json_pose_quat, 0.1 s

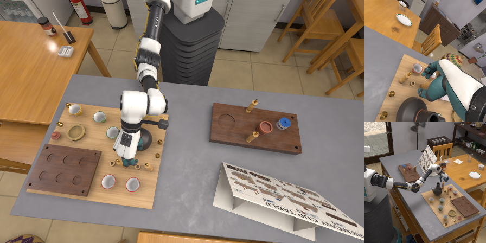R 534 -628 166, 0 0 -100, 58 -81 -1, 36, tips 15 22 124, 24 72 125, 7 72 125, -10 40 66, -21 39 59. Base. Camera 737 -580 791, -32 24 -91, 56 83 3
{"arm": {"position": [0.534, -0.628, 0.166], "rotation": [0.002, -0.952, -0.306, 0.001], "gripper": 0.036, "thumb": [0.015, 0.022, 0.124], "index": [0.024, 0.072, 0.125], "middle": [0.007, 0.072, 0.125], "ring": [-0.010, 0.040, 0.066], "little": [-0.021, 0.039, 0.059]}, "base": [0.000, 0.000, 0.000]}

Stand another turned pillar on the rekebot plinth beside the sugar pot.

{"arm": {"position": [0.511, -0.683, 0.164], "rotation": [-0.001, -0.962, -0.273, 0.001], "gripper": 0.035, "little": [-0.021, 0.039, 0.058]}}
